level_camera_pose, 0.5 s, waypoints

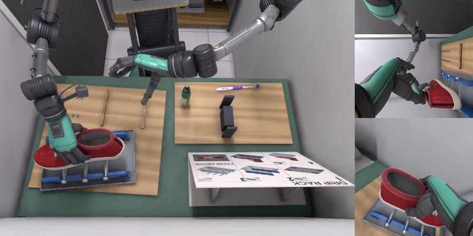R -258 726 187, 23 97 1, 9 -1 -100, 56, tips 14 11 124, 20 82 125, 4 82 126, -12 84 122, -27 82 109. L -114 599 323, -64 60 -48, 71 21 -68, 92, tips 15 8 124, 21 -97 127, 4 -102 125, -12 -102 122, -28 -101 104. Base. Camera 911, 2 93 36, 100 -3 0
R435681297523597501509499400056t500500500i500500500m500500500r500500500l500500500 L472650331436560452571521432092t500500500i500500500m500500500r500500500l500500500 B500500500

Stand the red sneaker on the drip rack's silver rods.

R435688298519598503509501400041t500537491i500479497m500488498r500495499 L472650331436560452571521432093i500496498l500500501
